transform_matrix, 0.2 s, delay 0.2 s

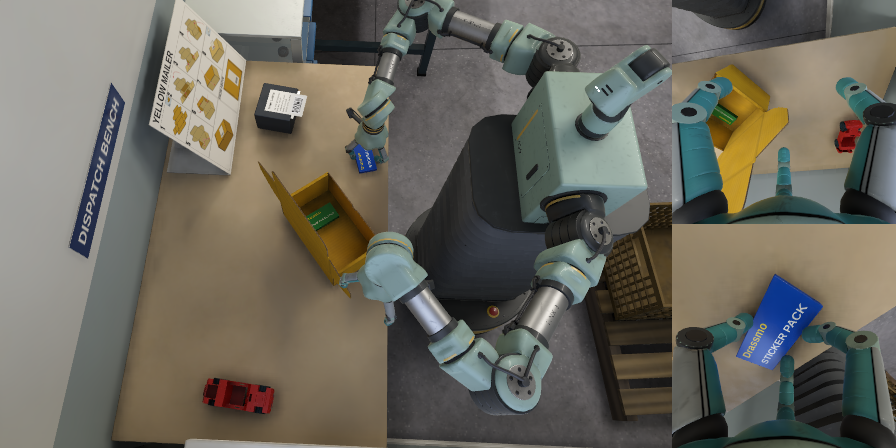R 450 -162 16, 0 0 -100, -97 -25 0, 54, tips 0 -47 146, 23 18 140, -23 18 138. L 447 315 268, 0 0 -100, -36 93 0, 125, tips 0 71 147, 61 -35 147, -61 -35 147. Base. Camera 539 544 1278, 0 -35 -94, -100 -4 1
right matrix: 0.247 -0.969 -0.001 0.450 -0.969 -0.247 -0.001 -0.162 0.001 0.001 -1.000 0.016; gripper: 0.054; thumb: 0.000 -0.047 0.146; index: 0.023 0.018 0.140; middle: -0.023 0.018 0.138
left matrix: -0.931 -0.365 0.000 0.447 -0.365 0.931 -0.003 0.315 0.001 -0.003 -1.000 0.268; gripper: 0.125; thumb: 0.000 0.071 0.147; index: 0.061 -0.035 0.147; middle: -0.061 -0.035 0.147
base: 0.000 0.000 0.000

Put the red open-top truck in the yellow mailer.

right matrix: 0.248 -0.969 0.000 0.450 -0.969 -0.248 0.001 -0.162 -0.001 0.000 -1.000 0.071; gripper: 0.039; thumb: 0.000 -0.032 0.145; index: 0.019 0.011 0.137; middle: -0.018 0.011 0.135
left matrix: -0.970 -0.243 -0.004 0.477 -0.243 0.970 0.002 0.429 0.003 0.003 -1.000 0.242
